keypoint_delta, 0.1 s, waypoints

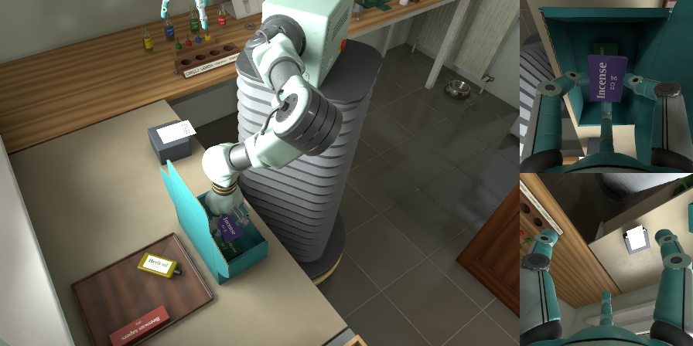R -194 577 1150, 0 100 0, -42 0 -91, 142, tips 0 -82 147, 71 41 147, -71 41 147. L -73 874 589, -4 100 -1, -44 -2 -90, 48, tips 0 35 146, 31 -17 146, -23 -13 144. Base. Camera 989, 2 75 66, 100 -2 0

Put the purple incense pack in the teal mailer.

R500500500499501500499500500 L500504499506499511493500484t501488496i486515494m502501499 B500500500
